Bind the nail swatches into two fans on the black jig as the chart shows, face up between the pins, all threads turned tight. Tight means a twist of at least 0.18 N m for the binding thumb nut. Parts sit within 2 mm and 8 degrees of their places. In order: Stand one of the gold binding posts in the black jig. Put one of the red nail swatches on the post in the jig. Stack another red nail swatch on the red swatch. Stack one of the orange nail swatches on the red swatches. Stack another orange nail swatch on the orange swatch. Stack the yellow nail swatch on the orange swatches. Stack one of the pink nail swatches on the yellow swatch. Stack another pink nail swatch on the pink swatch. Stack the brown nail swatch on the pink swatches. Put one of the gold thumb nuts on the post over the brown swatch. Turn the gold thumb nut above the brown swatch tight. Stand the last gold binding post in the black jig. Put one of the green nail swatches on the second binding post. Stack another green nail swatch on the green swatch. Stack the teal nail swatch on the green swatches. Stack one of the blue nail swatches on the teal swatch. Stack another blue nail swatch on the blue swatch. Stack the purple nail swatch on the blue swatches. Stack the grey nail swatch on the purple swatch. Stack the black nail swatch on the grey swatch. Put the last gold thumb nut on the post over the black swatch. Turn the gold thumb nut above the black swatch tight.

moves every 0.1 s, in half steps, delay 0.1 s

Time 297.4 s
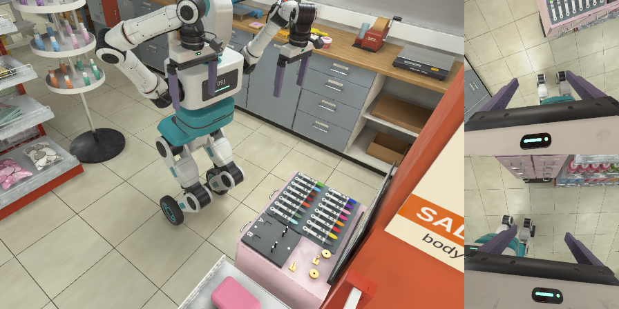C542 R474619445500600500427500432128e411587465 L558630491500600500427500432128e553584563

hold
B501500498
B502500493
B503500487
B505500480
B508500473
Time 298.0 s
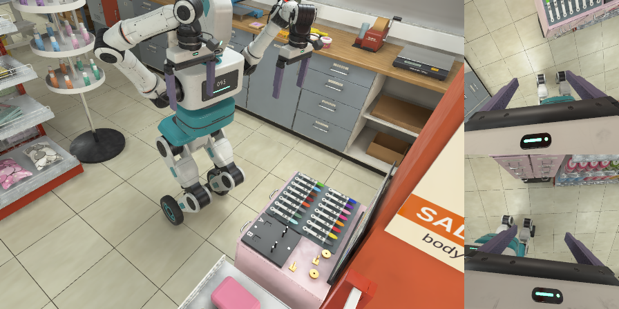C542 R472619445500600500425500434128e410587466 L556630487500600500425500434128e554584560

L500500498 B510500467
B511499461
R498500500 B512499455
L498500500 B514499449
B516500444
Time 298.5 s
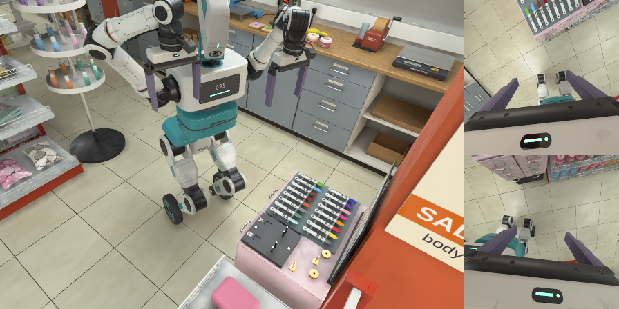C542 R459619441500600500416500446128e401587470 L549630470500600500416500446128e557584544

B517499440
B518499436
R498500500 L498500498 B519499432
L498500498 B520499428
B521498425
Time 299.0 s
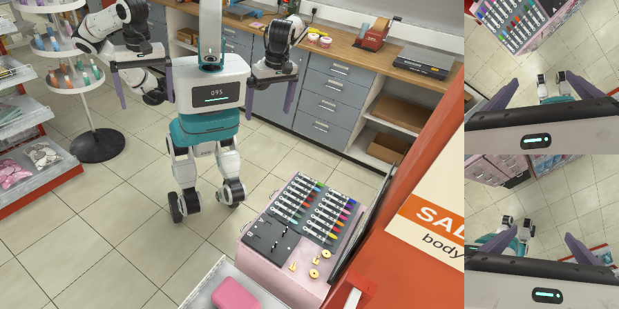C542 R437619438500600500405500468128e388587481 L531630445500600500405500468128e558584515

B521498422
R498500500 B522498420
B522499419
L500500500 B522499419
B523498419
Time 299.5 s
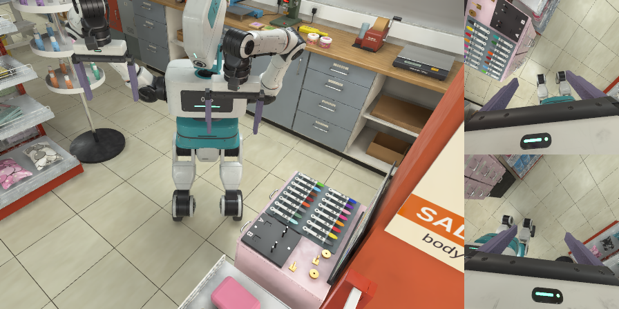C542 R407619445500600500400500502128e375587503 L498630419500600500400500502128e545584474

R500500502 B523498419
B522498419
B522498420
B522499422
B521499425
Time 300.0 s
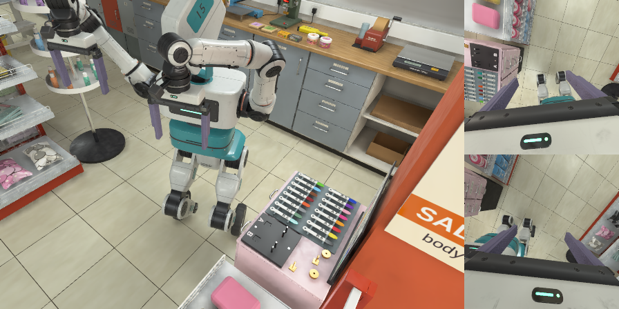C542 R385619458500600500405500530128e371587520 L465630407500600500405500530128e528584449

B520499428
B519498432
B518499435
B517499440
L502500500 B515499444
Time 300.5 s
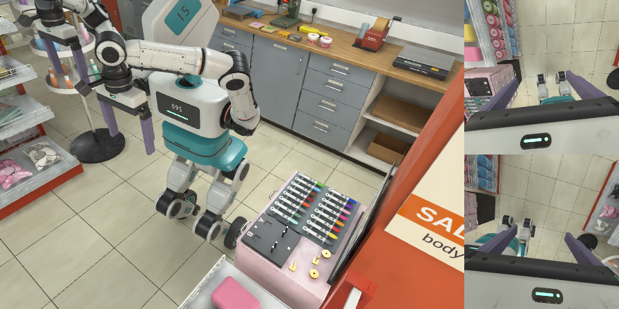C542 R368619475500600500416500554128e371587539 L431630404500600500416500554128e503584428

B514499449
R500500500 B512500455
B511500461
B509500467
B508500473
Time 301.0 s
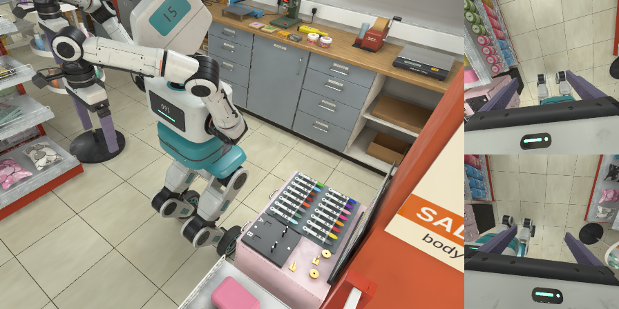C542 R359619489500600500428500569128e375587554 L408630408500600500428500569128e480584417

R500500498 B506500480
L502500498 B504500486
B502500493
B501500500
B501500506
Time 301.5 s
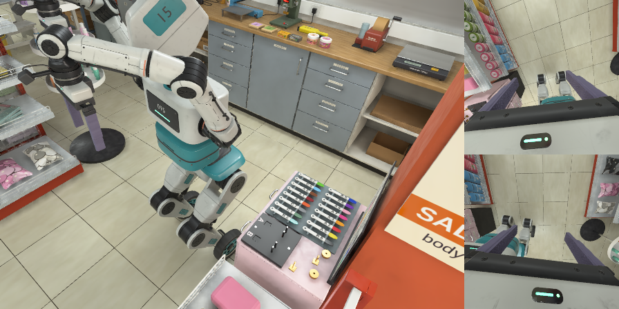C542 R357619492500600500431500572128e376587556 L403630409500600500431500572128e475584415

B503500513
B505500519
B508500526
R500500498 L502500498 B509500532
B511500538
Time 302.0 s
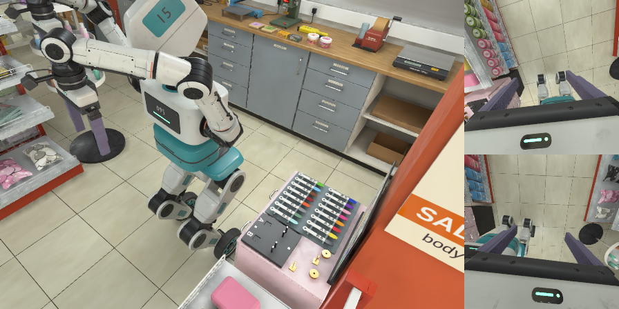C542 R356619483500600500426500567128e372587549 L408630403500600500426500567128e478584414

B512500544
B514501550
R500500498 B515501555
B516501559
B517501564
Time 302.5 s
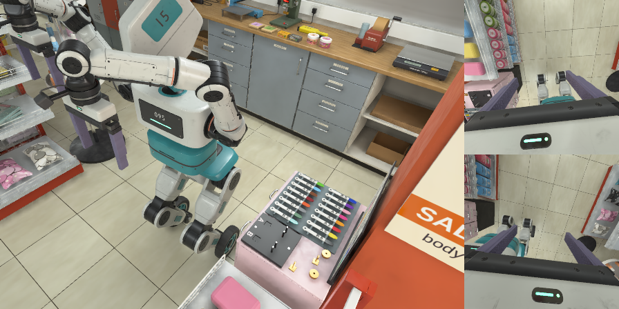C542 R356619456500600500415500552128e359587526 L422630388500600500415500552128e489584412

B519501568
B520501571
B521502574
L502500500 B521502577
B521501579
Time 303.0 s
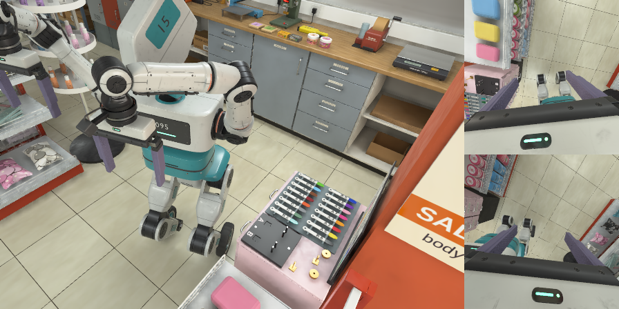C542 R365619419500600500404500527128e350587487 L447630371500600500404500527128e505584412

B522501581
R500500500 B523502582
B523502582
B522502582
B522502581
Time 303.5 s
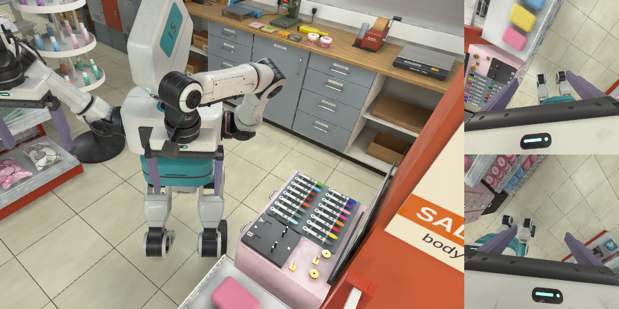C542 R388619381500600500400500495128e352587441 L481631361500600500400500495128e523584419

B522502580
B521501578
B521501576
B520501573
B519501570
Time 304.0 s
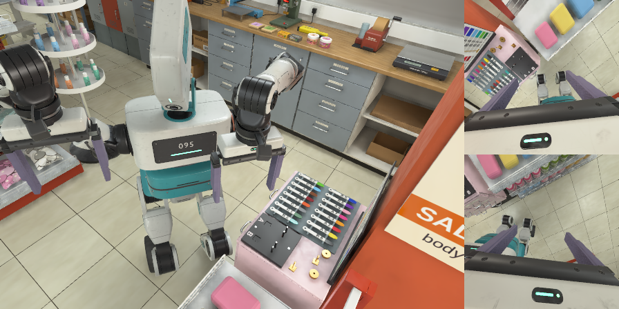C542 R424619351500600500407500463128e372587392 L518630363500600500407500462128e540584432

B518501566
B517501562
B516501557
B514501552
B513501547
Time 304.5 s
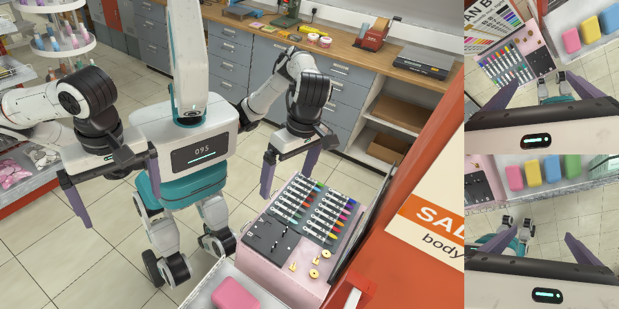C542 R451619339500600500418500443128e389587370 L540630371500600500418500443128e546584442

R498500502 L498500500 B511501541
B510500535
B508500529
B506500523
B505500517
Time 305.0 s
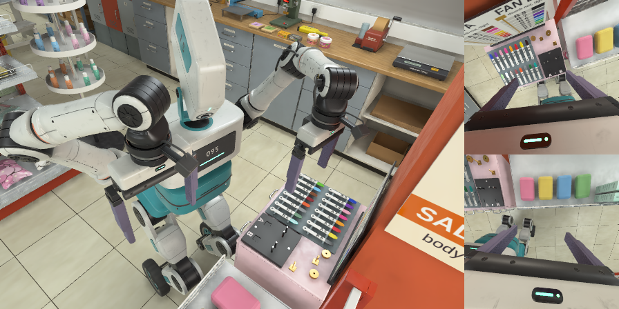C542 R471619334500600500427500432128e408587354 L554631379500600500427500432128e550584451

R498500500 L498498500 B503500510
hold
L498500500
L500500500
R500500500
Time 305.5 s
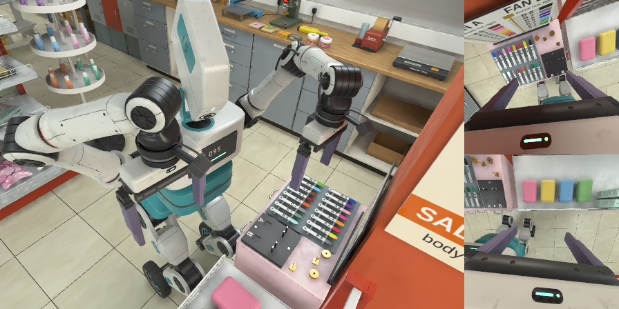C542 R473619333500600500428500431128e410587352 L556630380500600500428500431128e551584452

hold
hold
L499518486500498500460e511510489
L498540470500496500460e519518477
L497564454500496500460e514522465
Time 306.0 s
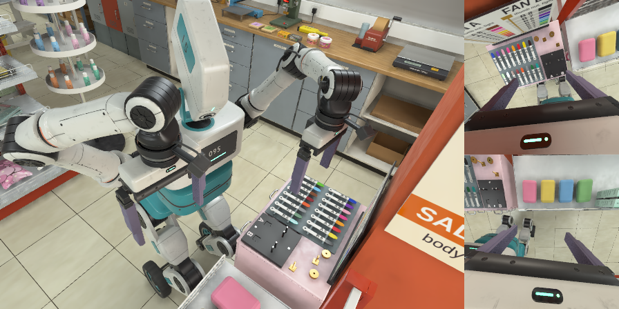C542 R473619334500600500428500431128e409587352 L556633378500600500429500430128e552585451

L496578442500496500500e507526454
L494584435500496500460e503532446
L494586435498496500460e499534446
L496588436498496500460e498538444
L496588436498494500472e506548442
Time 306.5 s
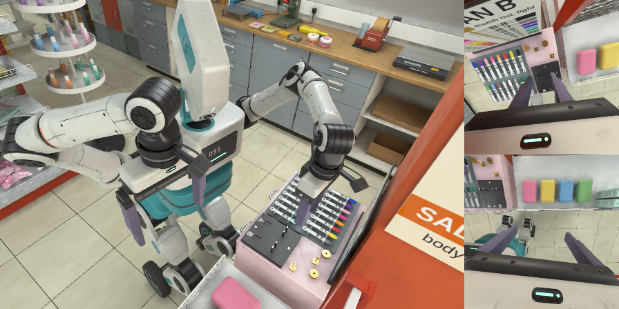C542 R473619333500600500428500431128e410587352 L554658359500600501432500427028e553595434

L496588440e511554445
L497584448498496500500
L498568462
L497550478
L499532490
